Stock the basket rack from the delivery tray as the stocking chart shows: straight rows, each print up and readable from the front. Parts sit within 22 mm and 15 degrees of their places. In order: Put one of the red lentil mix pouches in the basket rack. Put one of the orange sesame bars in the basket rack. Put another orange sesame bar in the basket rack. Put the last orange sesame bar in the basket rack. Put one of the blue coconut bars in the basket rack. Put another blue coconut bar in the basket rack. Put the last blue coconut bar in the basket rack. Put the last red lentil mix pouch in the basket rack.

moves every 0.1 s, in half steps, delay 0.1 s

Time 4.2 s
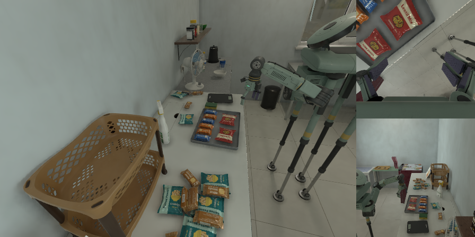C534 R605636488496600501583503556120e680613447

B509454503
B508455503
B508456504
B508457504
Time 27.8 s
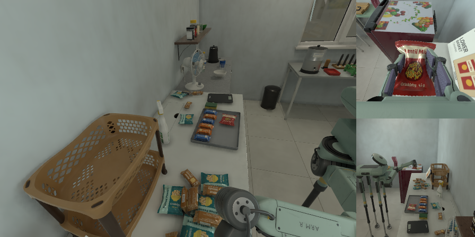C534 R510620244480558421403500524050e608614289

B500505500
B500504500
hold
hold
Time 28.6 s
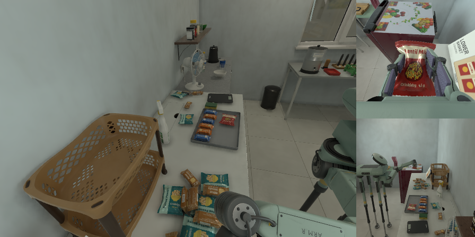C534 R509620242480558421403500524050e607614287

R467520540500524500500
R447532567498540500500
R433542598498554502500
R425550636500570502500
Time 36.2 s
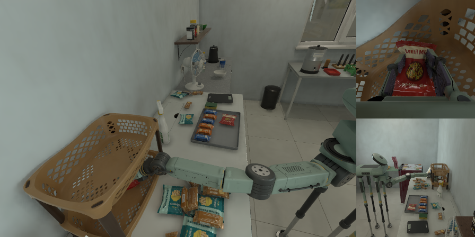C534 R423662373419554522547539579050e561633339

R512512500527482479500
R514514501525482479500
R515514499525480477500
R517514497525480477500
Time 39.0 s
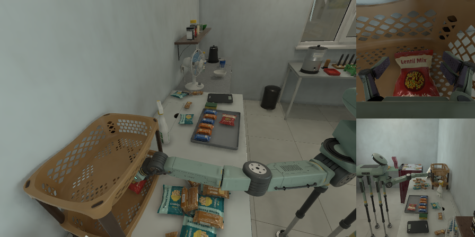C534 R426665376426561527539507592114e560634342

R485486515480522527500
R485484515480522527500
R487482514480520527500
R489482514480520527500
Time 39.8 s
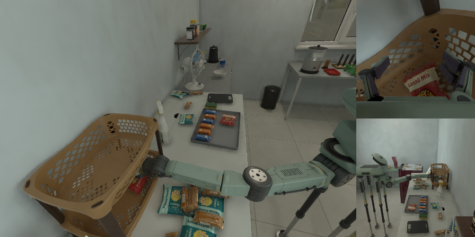C534 R420658382416541536554549569114e560639340

R502478511477520524460
R506478509477518524460
R509480506476518526460
R511480504474518525460
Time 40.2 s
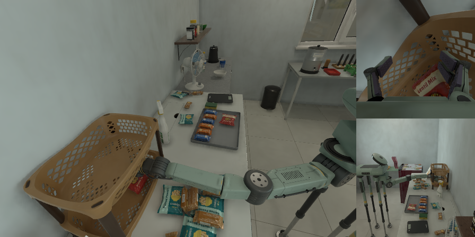C534 R421653384415533542552568552101e560641337

R512484502473518523460
R514484501471516521466
R517486497471516521500
R521486496471516521500
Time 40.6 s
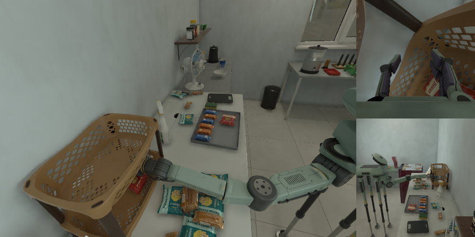C534 R423650384416528546544584531065e562643332

R524490493472514519500
R526490493472512517500
R528490492474512515500
R531488488477510512500
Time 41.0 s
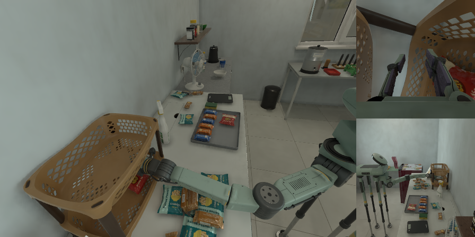C534 R428647383417526549534593509049e564643325

R531488486482506507500
R533488488489504504500
R535492487496500501500
R534490485500496498500e529460461
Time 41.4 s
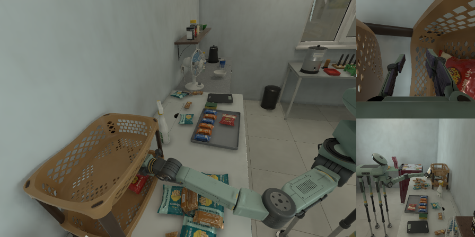C534 R434645381417528549529596495049e568640317

R534490485508494491500
R531490486517492489500
R528492483524488484500
R524490483528484483500
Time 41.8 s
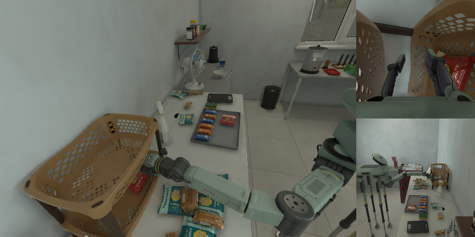C534 R441643378416528547533595501049e574632310

R522490482530484482500
R520492484530484482500
R516494483532484484500
R516490483532484484500
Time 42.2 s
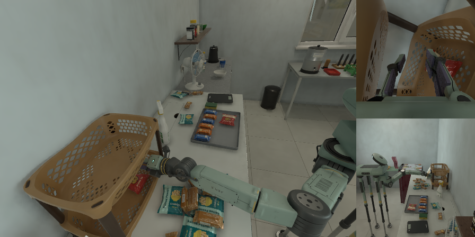C534 R446641374415529543542587524049e579624306

R518490481532484484500
R521488480532484484500
R523490480532482484500
R527492479532482482500
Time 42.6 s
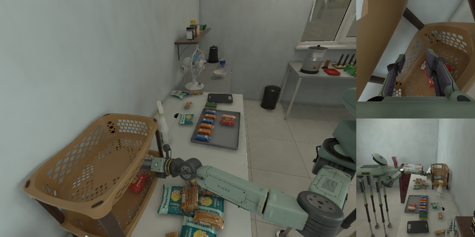C534 R449639370413529540546574548049e583622303

R531490478530484484500
R532490474530484484500
R536490475530484484500
R538492475528482481500
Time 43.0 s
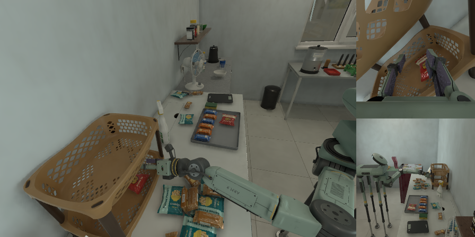C534 R456637365412531536547556568049e587623297

R542494474528482481500
R545496473526482481500
R547500471526482481500
R549500471526480481500
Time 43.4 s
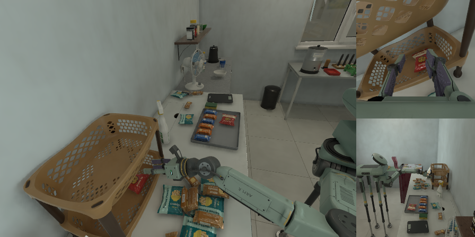C534 R464636360412535531543535583049e593624291

R549502471524480481500
R551502470525480479500e537486479
R551502470525480479500
R553504472523482480500
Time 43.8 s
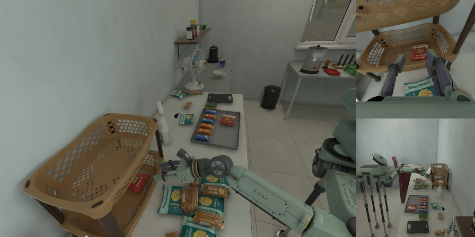C534 R475636354413542525533513593049e601624286

R556500477513488484500
R556496485503494486500
R559492519497490485500
R559490551495482483500e487462522
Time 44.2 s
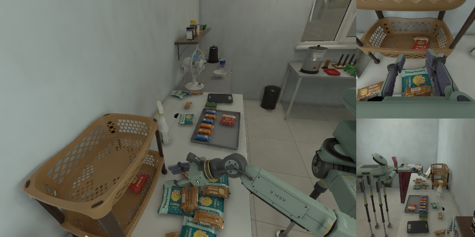C534 R486636349415549522525500597049e609621282

R543486580496476481500e444470545
R524484593496472479500e404486568
R502480600496472479500e382498588
R491478602498472479500e380498606
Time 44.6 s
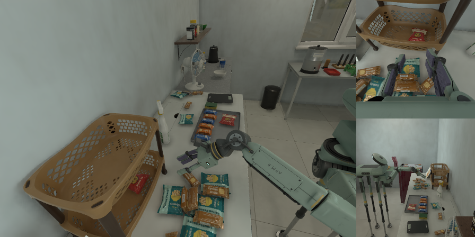C534 R495633362420560508510500600049e601615290

R481478602500474480500e387498621
R474480597500476482500e408484626
R471482588499478484500e432474623
R474484576500480488500
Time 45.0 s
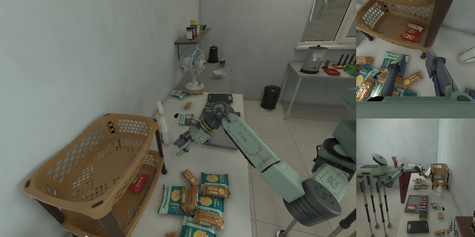C534 R491629382429571494491499600049e578615312

R484490546501488494500
R494496517
hold
hold
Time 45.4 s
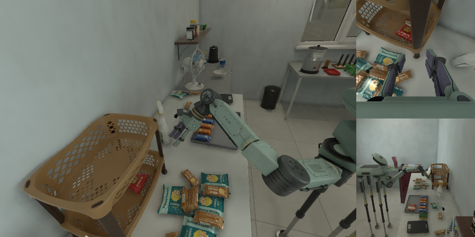C534 R488627393435575488481500598049e572611327

R500502502
R505512524502506498500
R524538583507516497500
R555570659513528495500
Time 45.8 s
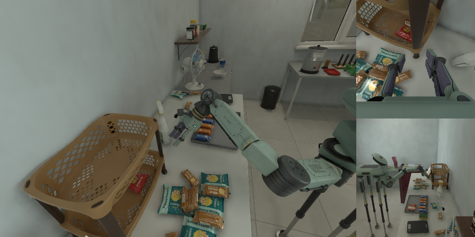C534 R488627394435575489483499599049e571611328

R597600722519540490500
R639614745523548486500
R666610731524548483500
R664590683520542482500
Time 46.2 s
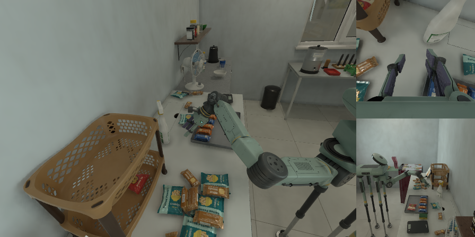C534 R506645434440579514508488599049e564620340

R624558620513530484500
R569530559508518489500
R521510517
R502500500
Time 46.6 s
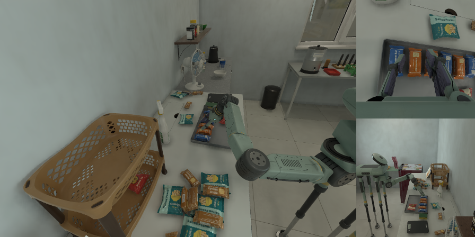C534 R531659462453581534527477593049e560628353

hold
hold
R498500500
hold
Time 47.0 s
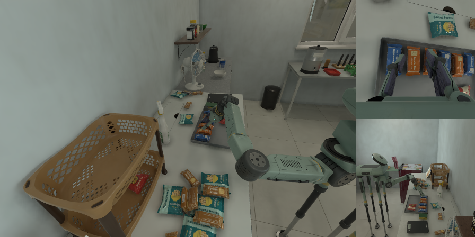C534 R532659462454582535528476593049e560629352

R498500500
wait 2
R500502500
R501518506
R503538513500502502500
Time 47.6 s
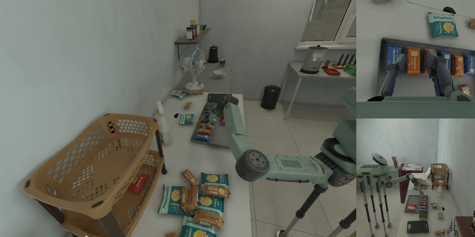C534 R531659462454582535528476593049e560629352

R503554513
R501556506
R500548500
R500536500
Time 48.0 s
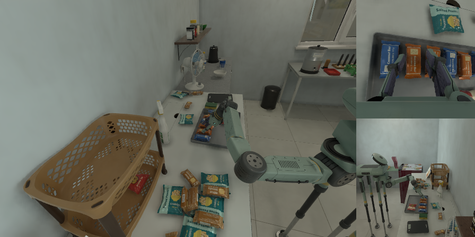C534 R532668464453581535529476593049e559633353

R500520500
hold
hold
hold
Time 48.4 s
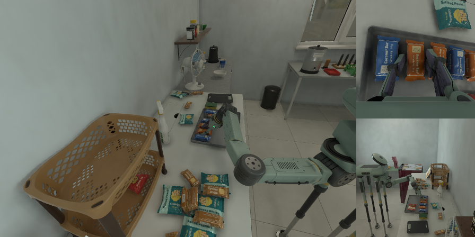C534 R532673464453581535529476593049e558635353

hold
R500500500500500500482
hold
hold
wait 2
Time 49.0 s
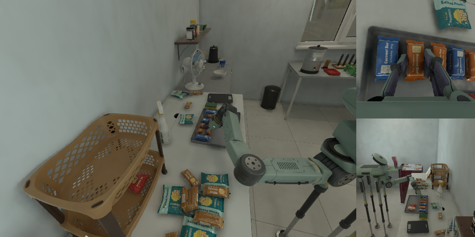C534 R532673464453581535529476593037e558635353

R500500500500500500497
hold
hold
R500498500
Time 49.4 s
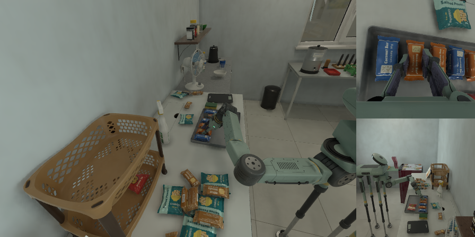C534 R532673464453581535529476593031e558635353

R500482498
R500460498
R500436498
R502424498
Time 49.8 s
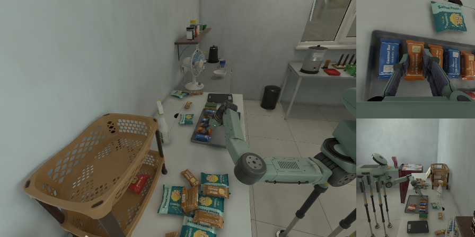C534 R532668464454581535529476593031e559634353

R507426497
R507436495
R505462497
R500486498
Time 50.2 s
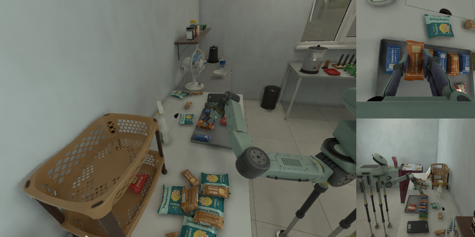C534 R533654463454581535529476593031e560626353

hold
hold
hold
hold
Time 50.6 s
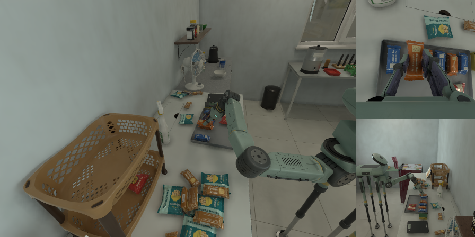C534 R533653463454581535529476593031e560625353

hold
hold
hold
hold
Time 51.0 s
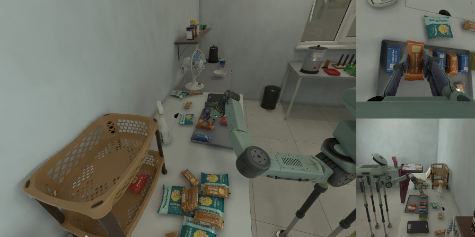C534 R533653463453581535529476593031e560625353

hold
hold
hold
hold
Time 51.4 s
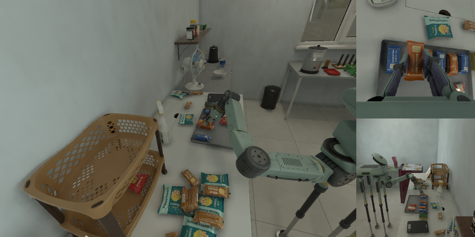C534 R533653463453581535529476593031e560625353

hold
hold
hold
hold
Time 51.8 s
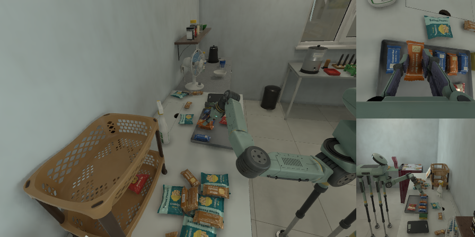C534 R533653463453581535529476593031e560625353

hold
hold
hold
hold
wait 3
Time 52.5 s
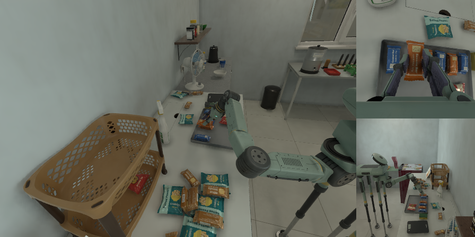C534 R533653463453581535529476593031e560625353

R495478493502498502500
R487452483501496504500
R479424473501494506500
R474414466500492508500
R469408461501490513500
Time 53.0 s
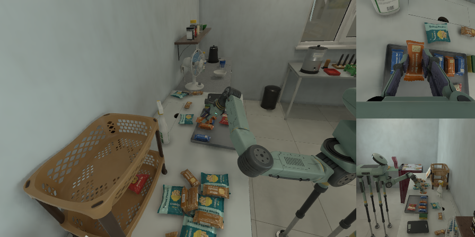C534 R530645460451580535527476593031e561621352

R468406457501490515500
R467404454499488514500e515468489
R465410454499488514500e507484497
R459412451497486514500e511478496
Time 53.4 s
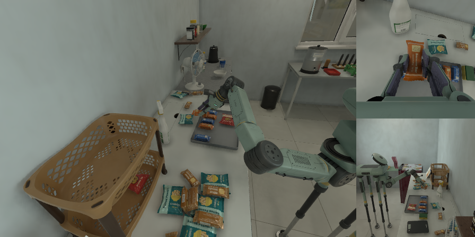C534 R524626451441575531522478595031e565613348

R458412446497486516500e519464490
R458412444496484518500e514472493
R458416444496484518500e508484500
R453422441494482517500e513478499
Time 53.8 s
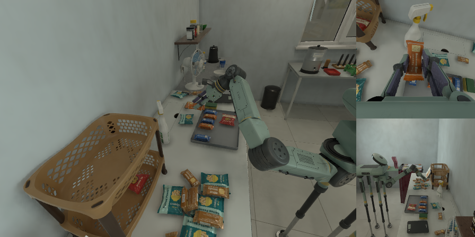C534 R516608440431569524515482597031e567608347

R451422439492482519500e520466494
R452422437490482520500e515472497
R454426435490482518500e507484504
R450432434488480518500e509484506
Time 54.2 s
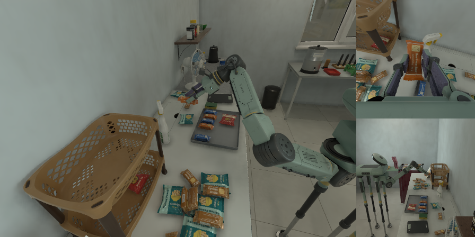C534 R506591428421560511505488599031e570603346

R449432432488478520500e506488509
R454436437486480518500e508486510
R460448445489482514500
R474470466492488509500
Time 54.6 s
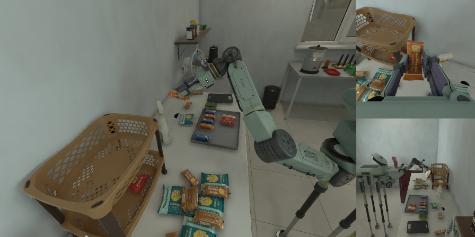C534 R497577414414551495492497600031e572600348

R490488488497496505500
hold
hold
hold
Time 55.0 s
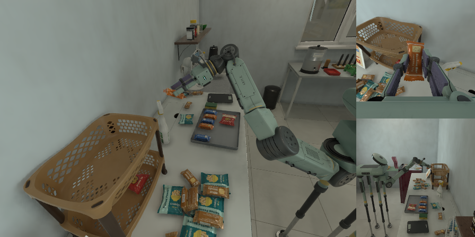C534 R493574410413547489488500599031e573598348

hold
R500502500
hold
R502502500
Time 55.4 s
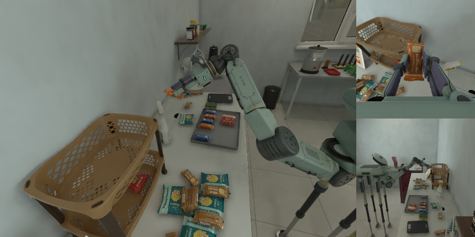C534 R493574410412547489488500599031e573598348

hold
hold
hold
B503501500
B511505500
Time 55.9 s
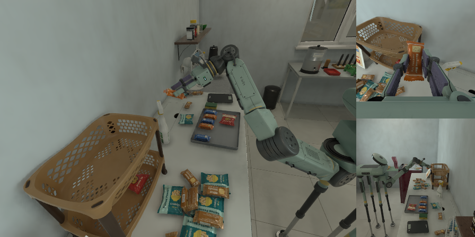C534 R494574410412547489488500599031e573598348

B523510499
B536515499
B547519498
B555522498
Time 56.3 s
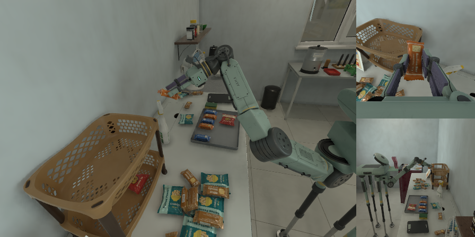C534 R486574409412547490488499599031e564598347

B560524498
B562525498
B560524498
B556523498
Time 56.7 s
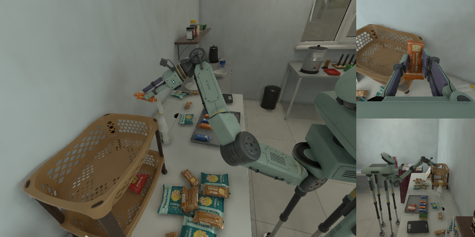C534 R460574407412547490488500599031e539598344

B550520498
B542517498
B530512499
B518507500
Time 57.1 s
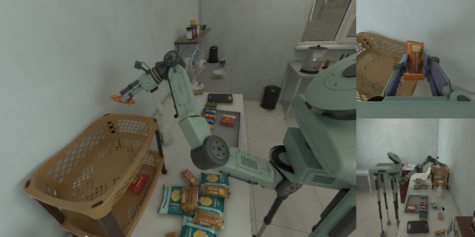C534 R437574405412547491489499599031e516598342

hold
R504496501
hold
hold
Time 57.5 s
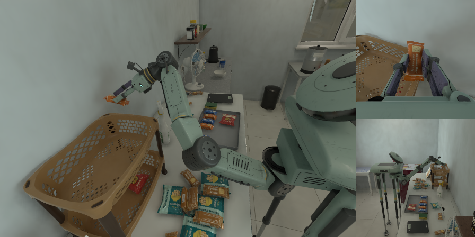C534 R433574405412547491489500599031e511598342

hold
hold
hold
R498500498
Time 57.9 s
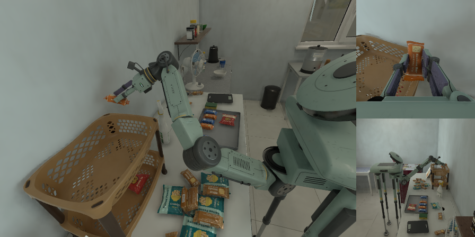C534 R433574405412547491489500599031e511598342

R489504485502492500500
R467508461506478499500
R444514427513462499500
R428520393516448501500
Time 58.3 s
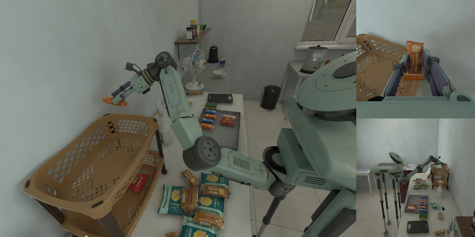C534 R430575401413547486482498598031e511598342

R425524362517434506500
R432524335516422510500
R448520318515416515500
R471514316512418519500
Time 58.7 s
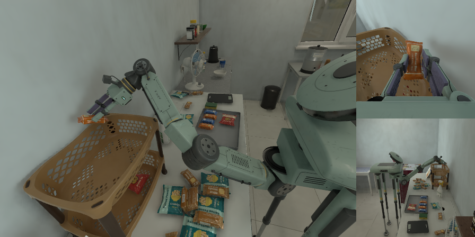C534 R415579374425549455442486580031e510599345

R492508325508422522500
R509502351504432521500
R517498387500448518500
R518496424499464514500
